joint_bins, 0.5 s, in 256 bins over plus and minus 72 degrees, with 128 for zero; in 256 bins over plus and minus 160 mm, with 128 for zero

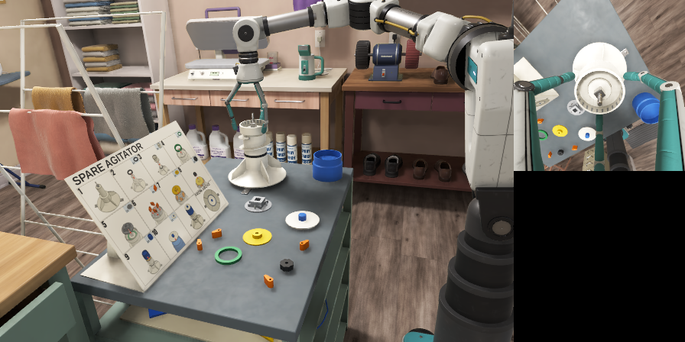R joints 117 47 -121 68 -71 82 -5, 652 -333 190, 0 0 -100, -93 -37 0, 103, tips 0 -58 199, 50 29 199, -50 29 199. Torso joints 284. Base. Camera 214 843 586, 32 -86 -41, -95 -32 -7

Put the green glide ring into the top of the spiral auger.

133 127 130 126 129 135 127 151 128 128 128 128 128 128 128 128 128 128 128 128 128
